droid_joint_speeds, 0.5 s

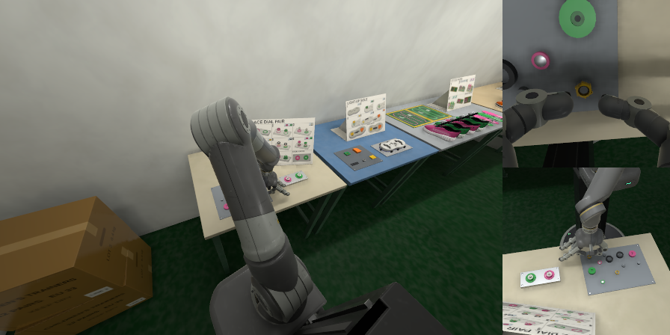R joints -9 35 -46 121 27 47 32, 448 -231 36, 0 0 -100, -31 -95 0, 23, tips 0 -25 158, 30 122 159, 0 22 160, -30 122 159. Torso joints 724. Camera 10 114 777, 62 -37 -70, -52 -86 0

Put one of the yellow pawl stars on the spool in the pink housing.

[0.05, 0.06, 0.06, 0.00, 0.09, -0.07, -0.04, 0.85, 0.000, 0.000, 0.000, 0.000, 0.000, 0.000, 0.000, 0.000, 0.000, 0.000, 0.000, 0.000, 0.000]
